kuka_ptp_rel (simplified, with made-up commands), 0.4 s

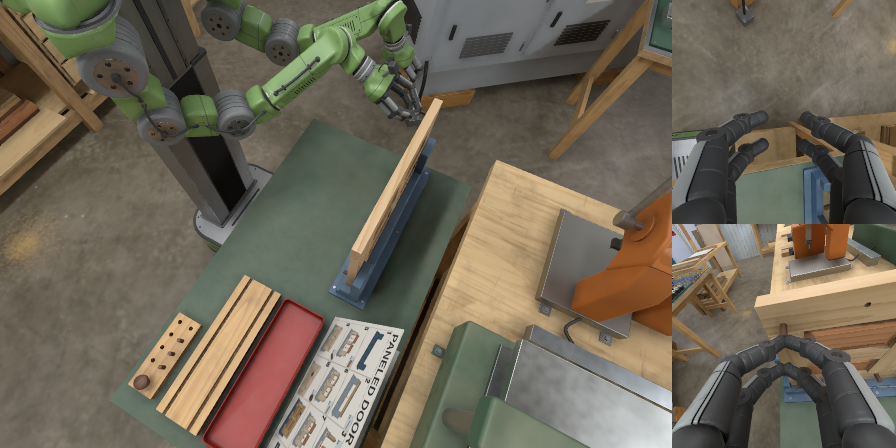R joints -50 5 52 63 114 87 -64, 591 177 280, 87 8 -50, -1 -98 -17, 0, tips 18 -4 146, 18 7 146, -18 5 147, -18 -5 147. L joints 20 -24 77 65 128 124 -68, 496 392 169, 26 25 -93, 97 -7 25, 35, tips 19 25 146, 18 -26 147, -18 -26 147, -18 25 147. Torso joints 687. Base. Camera 712 -497 972, -19 38 -91, 88 47 1

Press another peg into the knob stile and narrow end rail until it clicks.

R: PTP_REL {A1 1.50, A2 -8.95, A3 5.40, A4 8.00, A5 1.59, A6 6.25, A7 -2.01}
R: SET_thumb({thumb_x 0.9, thumb_y -13.4, thumb_z 4.0})
R: SET_index({index_x 0.0, index_y 14.3, index_z 4.8})
R: SET_middle({middle_x 0.0, middle_y 15.9, middle_z 6.0})
R: SET_ring({ring_x 0.0, ring_y -15.8, ring_z 6.1})
L: PTP_REL {A1 -0.17, A2 -0.43, A3 0.26, A4 0.35, A5 -0.22, A6 0.17, A7 0.01}
L: GRIP(34.7)
